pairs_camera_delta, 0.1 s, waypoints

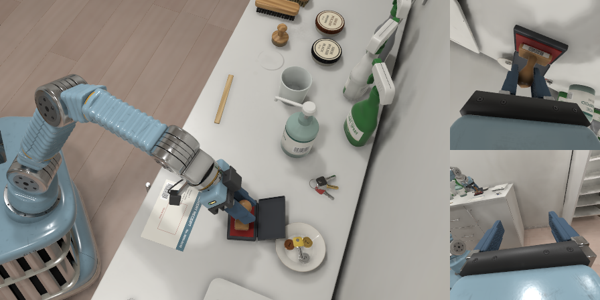R -858 307 750, 93 36 0, -32 82 -48, 94. L 48 128 937, 63 58 52, 9 -72 69, 29. Camera 945, 5 -49 -87

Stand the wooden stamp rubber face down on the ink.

R: position x=-1 y=+0 z=+0 | L: position x=+0 y=+1 z=+2 rotation rx=+0.1 ry=-0.4 rz=-0.1 grip=+36
